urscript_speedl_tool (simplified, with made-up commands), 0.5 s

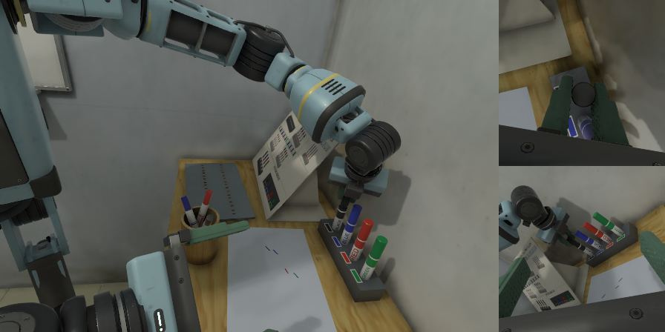R 29 258 196, 85 10 52, 34 65 -68, 110. L 282 357 533, 19 86 47, 93 0 -37, 20. Base. Camera 503, 5 49 87, 99 -11 0

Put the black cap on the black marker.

right: speedl(in_tool([0.000, 0.000, 0.000, 0.00, 0.00, 0.00]), a=5)
right: rq_move(0)
left: speedl(in_tool([-0.022, -0.001, 0.039, 0.00, 0.00, 0.00]), a=5)
left: rq_move(255)
set_base([0.000, 0.000, 0.000])
